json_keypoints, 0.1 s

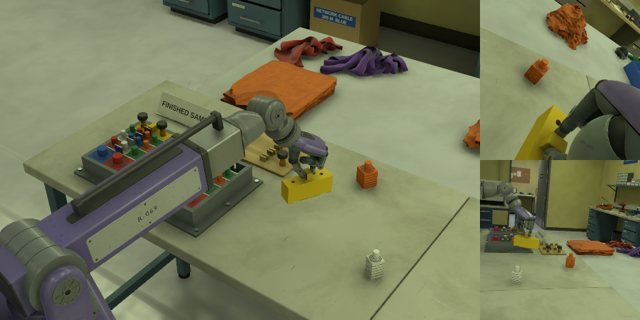R 702 128 157, 0 0 -100, 99 -11 0, 0, tips 16 37 121, 16 63 122, 7 33 70, -8 29 64, -17 31 57. Base. Camera -58 -935 1115, 39 72 -58, 87 -50 -3
{"arm": {"points": [702.0, 128.5, 276.9, 691.9, 129.1, 156.9, 711.8, 127.0, 156.9], "thumb": [15.5, 37.5, 121.2], "index": [15.7, 63.5, 122.4], "middle": [7.0, 32.6, 70.0], "ring": [-7.8, 28.9, 64.4], "little": [-17.1, 31.1, 56.7]}, "base": [0.0, 0.0, 0.000]}

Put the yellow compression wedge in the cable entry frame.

{"arm": {"points": [687.9, 172.1, 277.9, 678.3, 174.8, 157.9, 697.8, 169.1, 157.9], "thumb": [17.3, 50.4, 116.1], "index": [17.4, 50.9, 119.5], "middle": [7.0, 32.1, 70.6], "ring": [-8.0, 29.2, 63.4], "little": [-16.6, 31.2, 57.4]}}
